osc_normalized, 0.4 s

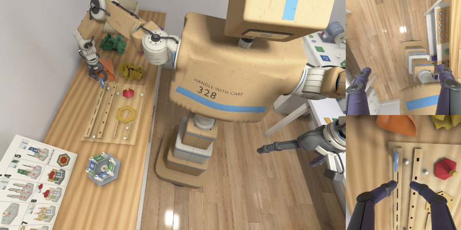R -103 -688 140, 0 0 -100, -17 99 0, 25, tips 0 -21 146, 0 20 147. L 294 183 533, 0 0 -100, 0 -100 0, 126, tips 0 75 146, 0 -74 147. Base. Camera 506 -143 972, -50 -4 -86, -23 97 8

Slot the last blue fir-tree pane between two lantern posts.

[0.004, 0.004, 0.001, -0.003, 0.003, 0.000, 0.61, 0.000, 0.000, 0.000, 0.000, 0.000, 0.000, 0.004, 0.007, 0.000, -0.003, 0.003, 0.000, -1.00, 0.000, 0.000, 0.000, 0.000, 0.000, 0.000, -0.131, -0.105, -0.004]
